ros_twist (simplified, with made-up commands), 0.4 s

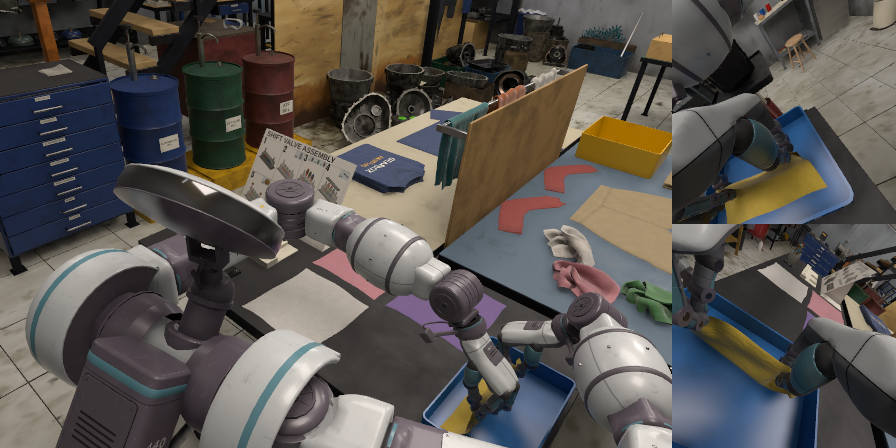R 635 -456 62, 0 0 -100, 17 99 0, 0, tips 22 47 153, 31 64 155, 6 60 153. L 464 -429 93, -1 0 -100, 19 98 0, 0, tips 18 -47 154, 30 -60 154, 3 -60 154. Base. Camera -274 -463 941, 74 40 -53, 50 -86 5

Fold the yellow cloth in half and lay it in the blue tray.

right_twist: {linear: {x: -0.009, y: -0.048, z: -0.043}, angular: {x: 0.00, y: 0.00, z: 0.00}}
right_gripper: {position: 0.000}
right_thumb: {thumb_x: 0.000, thumb_y: 0.000, thumb_z: 0.000}
right_index: {index_x: 0.000, index_y: 0.000, index_z: 0.000}
right_middle: {middle_x: 0.000, middle_y: 0.000, middle_z: 0.000}
left_twist: {linear: {x: -0.014, y: -0.074, z: -0.070}, angular: {x: 0.00, y: 0.00, z: 0.00}}
left_gripper: {position: 0.000}
left_thumb: {thumb_x: 0.000, thumb_y: 0.000, thumb_z: 0.000}
left_index: {index_x: 0.000, index_y: 0.000, index_z: 0.000}
left_middle: {middle_x: 0.000, middle_y: 0.000, middle_z: 0.000}
cmd_vel: {linear: {x: 0.000, y: 0.000}, angular: {z: 0.000}}
